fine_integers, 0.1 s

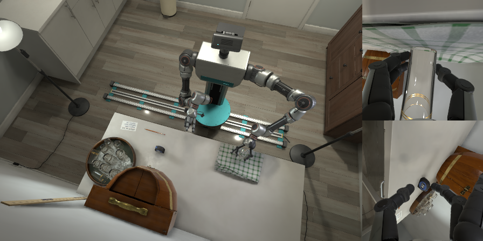R 539 -120 902, 79 -12 -60, 59 41 69, 32, tips 0 -26 145, 23 103 129, 0 24 146, -23 101 131. L 620 322 827, 87 -23 -43, 24 97 -4, 45, tips 0 31 144, 23 -31 147, 0 -32 147, -23 -77 145. Base. Camera 1065 51 2272, -37 -15 -92, -31 95 -3
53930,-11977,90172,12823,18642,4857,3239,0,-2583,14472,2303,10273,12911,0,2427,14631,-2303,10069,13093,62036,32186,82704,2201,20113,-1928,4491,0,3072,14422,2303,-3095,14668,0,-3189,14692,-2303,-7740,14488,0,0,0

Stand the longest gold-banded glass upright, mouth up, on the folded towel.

53910,-11972,90206,12821,18641,4861,3223,0,-2546,14464,2303,10273,12927,0,2487,14656,-2303,10334,12842,62056,32194,82408,2199,20125,-1923,2993,0,396,13511,2303,-794,14042,0,-710,13915,-2303,-7827,14492,1,-22,1
